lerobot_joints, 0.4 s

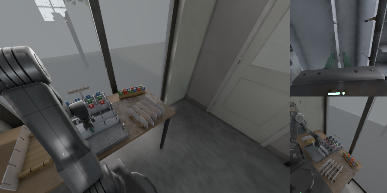R joints 7 37 105 0 38 -82, 452 -114 67, 0 0 -100, 97 -25 0, 25. Torso joints 448. Base. Head -49 38. Camera -112 -65 702, 52 -59 -62, -75 -66 0
{"j1.pos": 6.9, "j2.pos": 36.5, "j3.pos": 104.9, "j4.pos": -0.1, "j5.pos": 38.4, "j6.pos": -82.3, "grip.pos": 23, "t1.pos": 447.9, "forward.pos": 0.0, "left.pos": 0.0, "turn_left.pos": 0.0, "pan.pos": -48.6, "tilt.pos": 38.4}

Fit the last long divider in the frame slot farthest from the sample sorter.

{"j1.pos": 7.0, "j2.pos": 35.4, "j3.pos": 104.7, "j4.pos": -0.1, "j5.pos": 39.7, "j6.pos": -82.4, "grip.pos": 23, "t1.pos": 448.0, "forward.pos": 0.0, "left.pos": 0.1, "turn_left.pos": 0.0, "pan.pos": -48.6, "tilt.pos": 38.4}
